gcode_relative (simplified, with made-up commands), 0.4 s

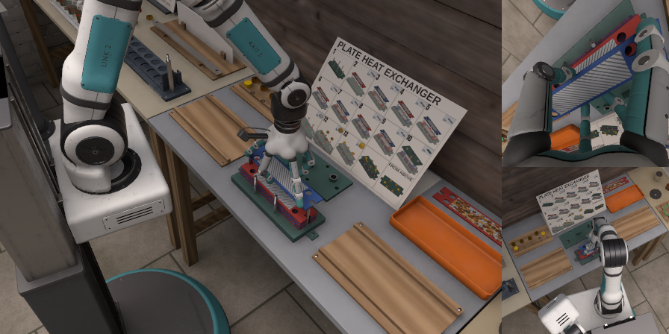R 453 -66 114, 1 0 -100, 98 17 1, 60, tips 0 -38 147, 101 -33 139, 23 31 146, -23 31 146, -106 -35 135. Base. Camera 50 -701 886, 31 63 -71, 90 -43 2

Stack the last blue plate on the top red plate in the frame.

G91 G1 X-3.2 Y9.7 Z-4.4 A-0.1 B0.4 C2.0 S44.9
